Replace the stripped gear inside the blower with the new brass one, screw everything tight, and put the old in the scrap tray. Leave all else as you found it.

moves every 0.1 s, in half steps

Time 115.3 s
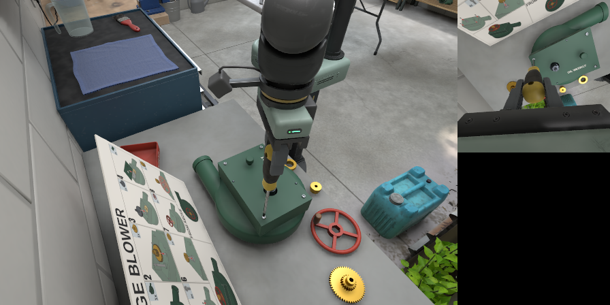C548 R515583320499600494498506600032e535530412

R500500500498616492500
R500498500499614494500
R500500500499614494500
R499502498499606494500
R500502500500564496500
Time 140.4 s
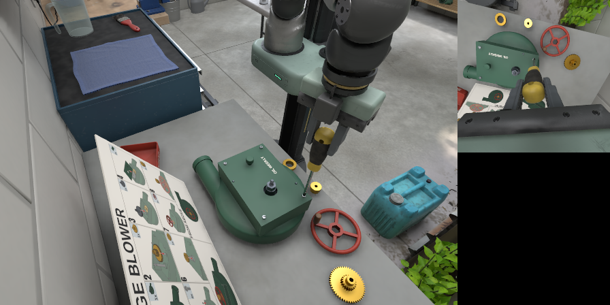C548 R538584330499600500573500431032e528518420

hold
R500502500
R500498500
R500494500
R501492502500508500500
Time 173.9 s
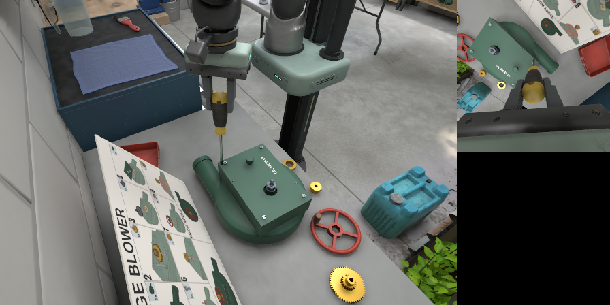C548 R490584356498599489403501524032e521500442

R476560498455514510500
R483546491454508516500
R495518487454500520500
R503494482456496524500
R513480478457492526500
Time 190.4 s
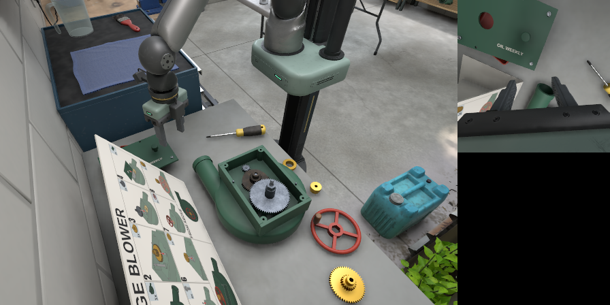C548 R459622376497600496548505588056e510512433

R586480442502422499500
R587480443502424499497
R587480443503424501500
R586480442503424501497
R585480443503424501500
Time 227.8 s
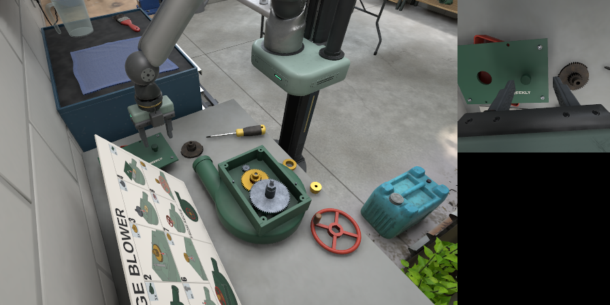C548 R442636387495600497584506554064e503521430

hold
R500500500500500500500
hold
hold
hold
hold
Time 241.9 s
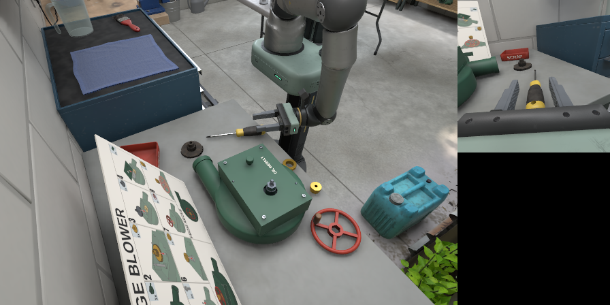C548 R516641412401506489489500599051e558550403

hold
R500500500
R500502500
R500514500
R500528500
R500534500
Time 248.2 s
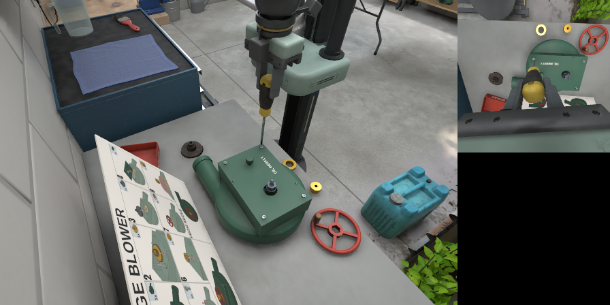C548 R517581369500600500559500419032e536490452

R500522500
R500512500
R500506500
R500508500500508500500
R500508500500550500500
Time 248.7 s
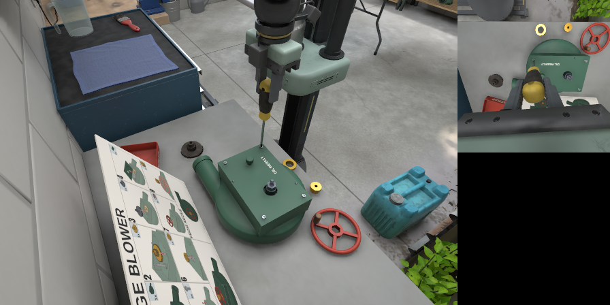C548 R517583369500600500553500415032e535491450

R500508500500594500500
R500508500500612500500
R500508500500616500500e524502493
R500508500500616500500e524502493
R502508499500616500500e521502492
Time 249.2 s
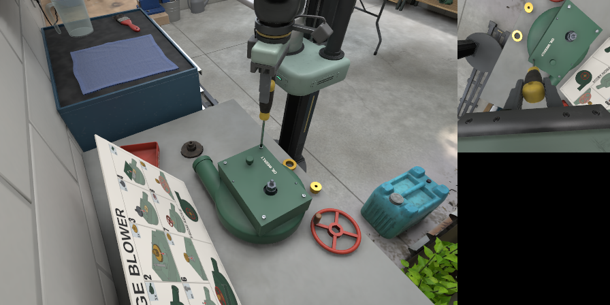C548 R517583369500600500451500413032e540491450

R500508500499616498500e519502493
R500508500499616498500e520504495
R502506499500616500500e521504492
R502506499500616500500
R500506500500616500500
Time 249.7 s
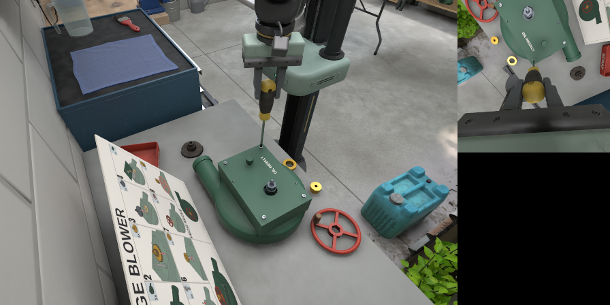C548 R517584369500600499400500505032e546492448

R500506500499616498500
R500506500499616498500e526506489
R502506499500616500500
R502506499500616500500
R500506500500616500500
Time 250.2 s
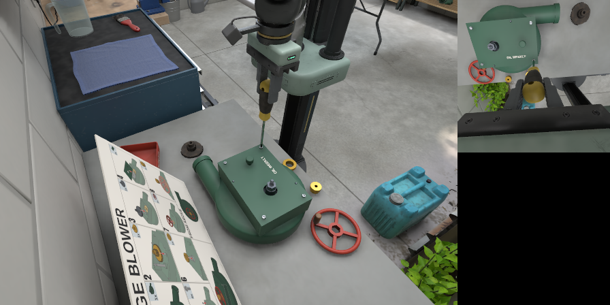C548 R517584369499600500461500592032e553493446

R500506500500616500500
R502506499500616500500e531512486
R502506499500616500500
R502506499500616500500
R500506500500616500500e535518484
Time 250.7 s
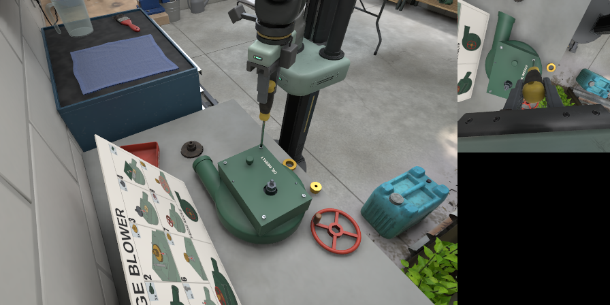C548 R517584369500600500565500576032e560496443

R500506500500608500500
R502506499500566500500
R502506499500522500500
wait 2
R500502500
R500498500
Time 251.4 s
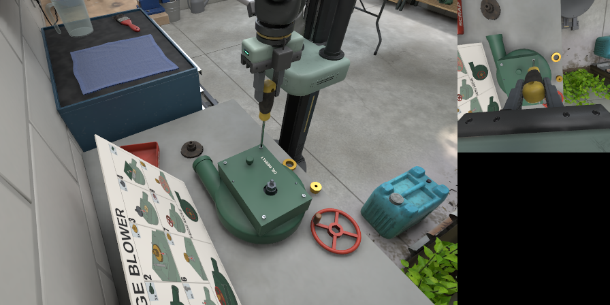C548 R517584369500600501590500544032e565498441

R500494500
R502492499500492500500
R502494499500450500500
R500498500500408500500
R498498501500390500500
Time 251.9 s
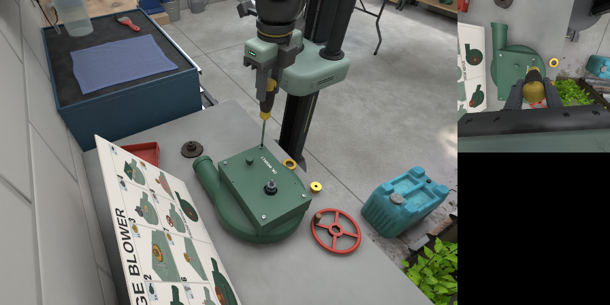C548 R517583369500600501567500574032e561496443

R500498500500386500500e473486514
R500500500500386500500
R500500500499386498500
R498500501499386498500
R500500500500386500500e478494511
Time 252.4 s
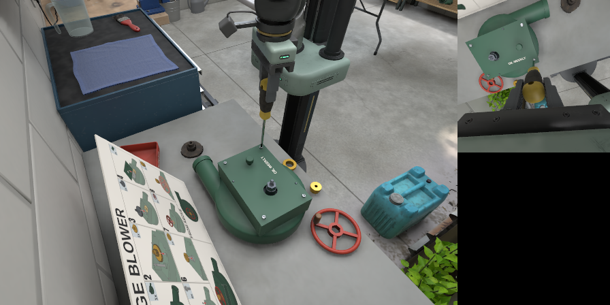C548 R517583369500600499464500593032e553493446

R501500502500386500500
R500500500500386500500
R498498501500386500500
R500500500500386500500
R500500500500386500500e484496505
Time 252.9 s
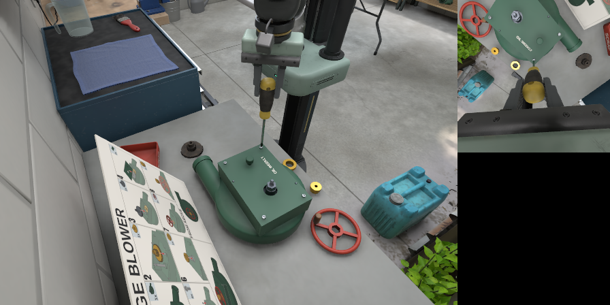C548 R517583369500600499400500510032e546492449

R500500500500384500500
R502500499500384500500
R500500500500386500500
R500498500500386500500
R500498500500386500500e486500504
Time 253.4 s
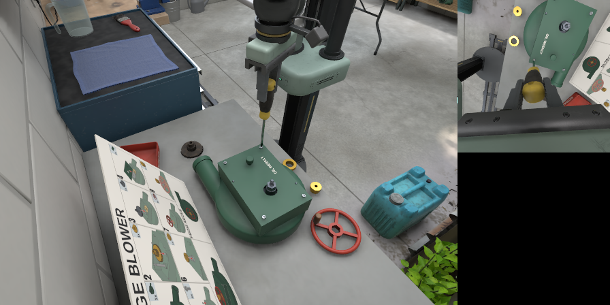C548 R517583369501600500448500415032e541491450

R500500500500386500500
R500500500500386500500
R498500501499386498500
R500502500499394498500
R500504500498434501500
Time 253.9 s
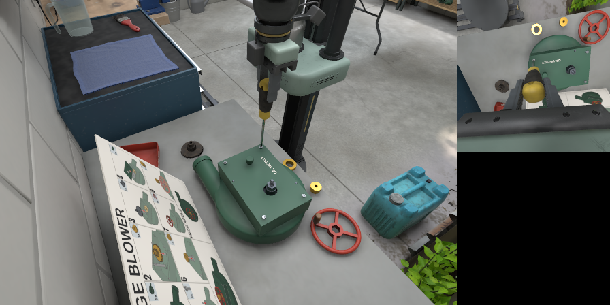C548 R517583369501600501551500414032e536491451

R502506499500478500500
R502506499
R500508500500508500500
R500508500499550498500e514500496
R500508500500594500500
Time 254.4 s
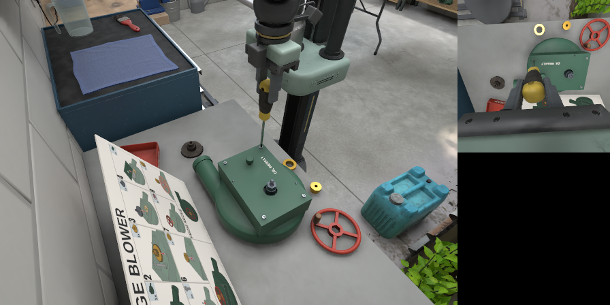C548 R517584369501600500545500411032e536491450

R502506499500612500500
R500506500500616500500
R500506500500616500500
R500506500500616500500
R500506500500618500500e524502493
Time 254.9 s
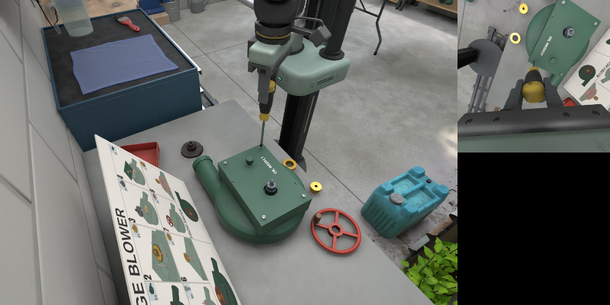C548 R517584369500600500442500419032e541491449

R500506500499618498500
R502506499500616500500
R502506499500616500500
R500506500499616498500e527506491
R500506500499616498500
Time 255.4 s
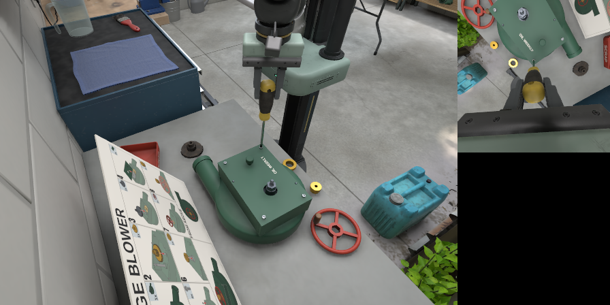C548 R517584369500600499401500516032e548492448

R502506499500616500500
R502506499500616500500
R502506499499618498500
R502506499499618498500
R502506499500616500500e533510485
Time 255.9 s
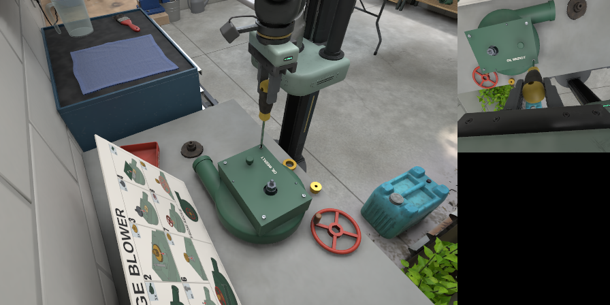C548 R517584369499600500471500596032e554494445

R502506499500616500500
R502506499500616500500
R500506500499616498500
R500506500500616500500e536518483
R502506499500610500500
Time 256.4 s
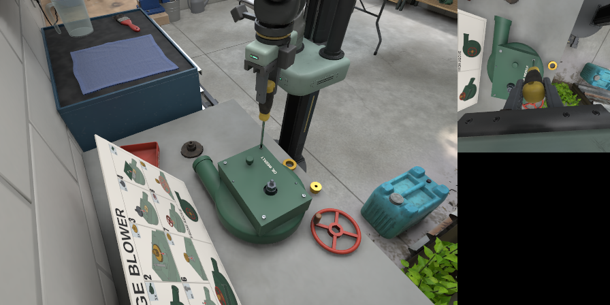C548 R517584369500600500572500569032e562497441

R502506499500568500500
R502506499500524500500
hold
hold
R500502500
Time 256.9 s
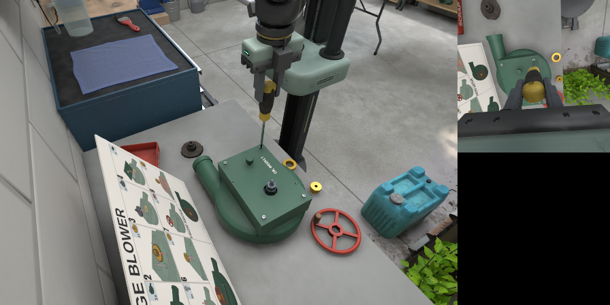C548 R517584369500600501590500544032e565498440

R500498500
R500494500
R500492500500492500500
R500494500500450500500
R500498500500408500500
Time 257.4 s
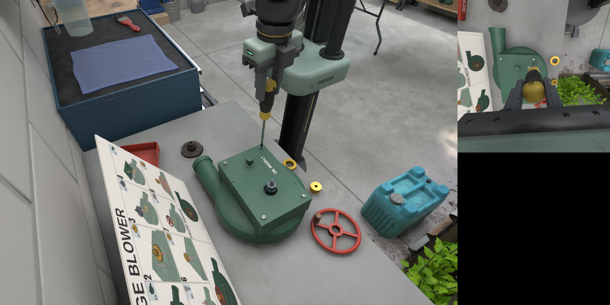C548 R517583369500600501575500566032e564497441

R500498500500390500500
R500500500500386500500e473488514
R500500500499386498500
R500500500499386498500
R500498500500386500500
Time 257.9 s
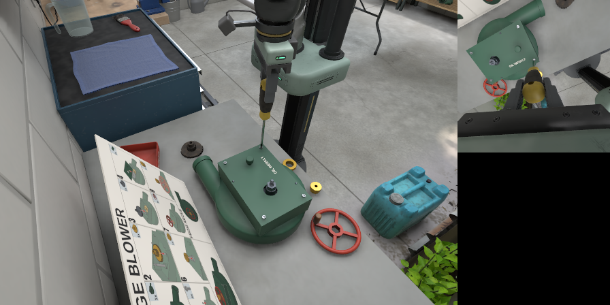C548 R517583369500600500475500597032e555494445

R501500502500386500500
R500500500500386500500e482494509
R500500500500386500500
R502500499500384500500
R498498501500384500500
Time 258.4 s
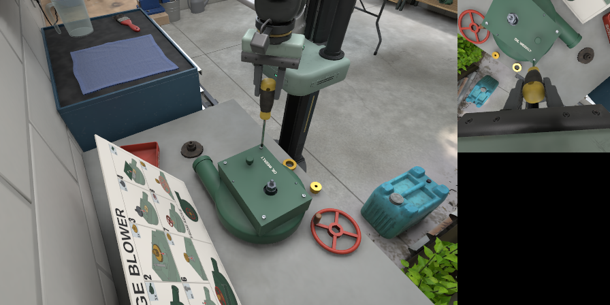C548 R517583369500600499402500520032e548492448

R498500501500386500500
R500500500500386500500
R500500500500386500500e486498504
R500498500500386500500
R502500499500386500500
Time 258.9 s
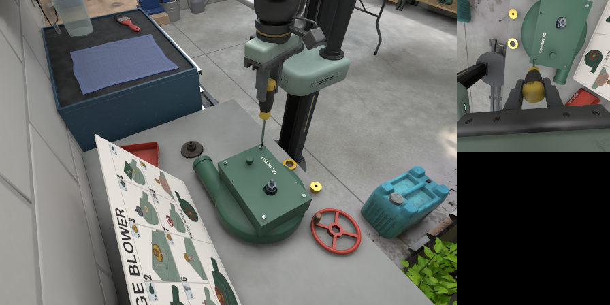C548 R517583369500600500438500421032e543491449

R498500501500386500500
R500500500500384500500
R500500500499386498500e486500504
R500500500499386498500
R502500499500394500500
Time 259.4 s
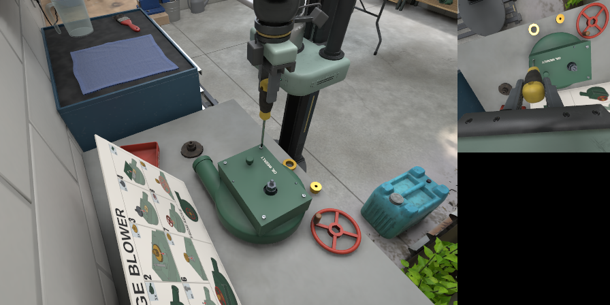C548 R517583369501600501542500409032e537491450

R500502500498434501500
R500508500
R500508500
R500508500500508500500
R500508500500550500500
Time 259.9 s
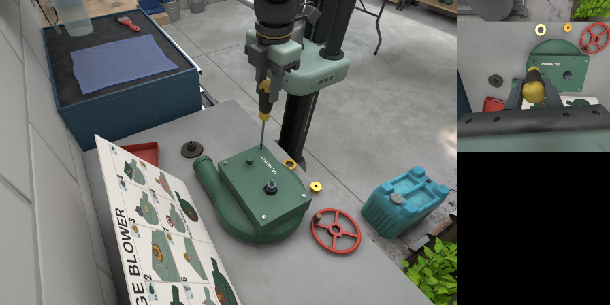C548 R517584369500600500553500415032e536491450

R500508500500594500500
R500506500502612499500
R500506500500616500500e523502491
R500506500500616500500
R502506499500616500500
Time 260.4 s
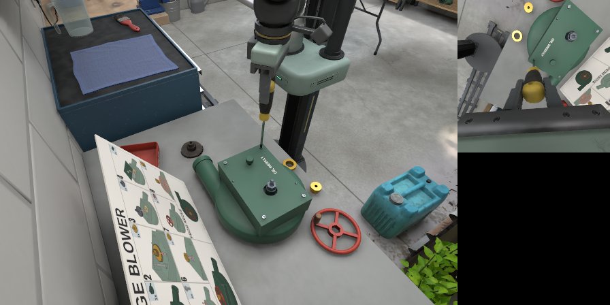C548 R517584369500600500451500413032e541491449

R500506500500616500500
R500506500499616498500e524504493
R500506500499618498500
R502506499500618500500
R502506499500616500500
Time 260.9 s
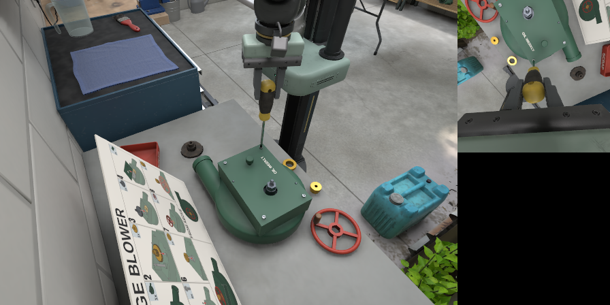C548 R517584369500600499400500505032e547492448

R502506499500616500500
R502506499499618498500e528506488
R500506500499618498500
R502506499500616500500
R502506499500616500500
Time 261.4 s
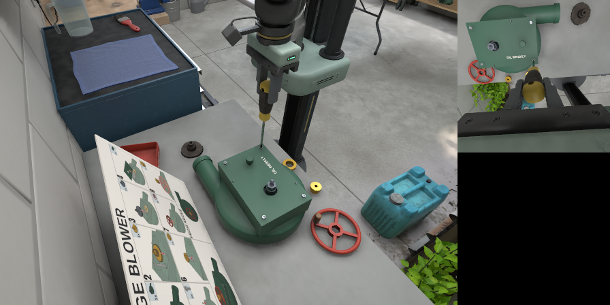C548 R517584369499600500461500592032e553493446

R502506499500616500500
R500506500500616500500e533514485
R500506500500618500500
R502506499500616500500
R502506499500616500500e536518483
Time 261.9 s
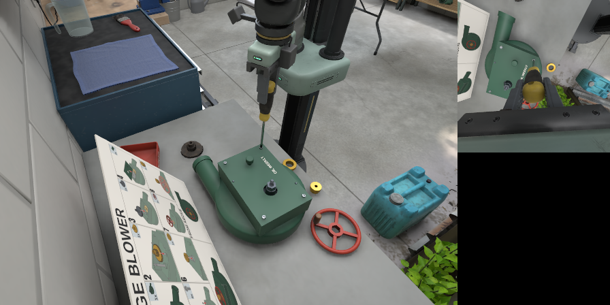C548 R517584369500600500565500576032e561496442

R502506499500608500500
R502506499500568500500
R500506500500524500500
hold
hold
R502502499
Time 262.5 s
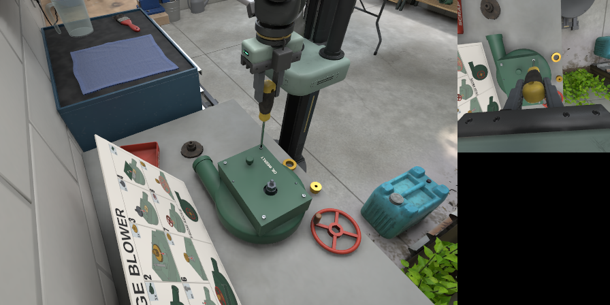C548 R517584369500600501590500544032e566499440

R500498500
R500494500
R500492500500492500500
R500494500500452500500
R500498500500408500500
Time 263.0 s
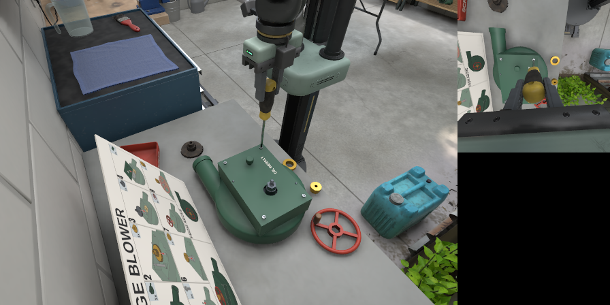C548 R517583369499600501575500566032e564498441

R500500500500388500500e471484515
R500500500500386500500
R500498500500386500500
R498498501499386498500
R501500502499386498500e476492510
